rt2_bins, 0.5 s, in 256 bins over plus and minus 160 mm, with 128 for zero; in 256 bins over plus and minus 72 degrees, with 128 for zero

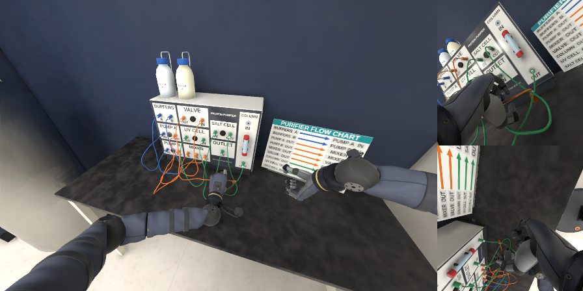R 528 -202 234, 71 63 -30, -11 -32 -94, 20, tips 17 22 106, 17 72 108, 6 43 74, -10 40 65, -21 39 60. L 647 11 71, 77 -12 -63, -62 6 -78, 12, tips 18 -28 106, 18 -66 107, 6 -43 74, -10 -40 66, -21 -39 60. Base. Head 4 34. Camera 138 6 624, 82 6 -56, 7 -100 0

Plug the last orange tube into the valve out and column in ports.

0 128 128 128 128 128 128 202 128 128 128 128 128 128 128 128 128 128 128 128 128 128 128 127 128 128 128 128 128 242 129 124 128 128 132 129 128 128 128 128 128 128 128 128 128 128 128 128 128 128
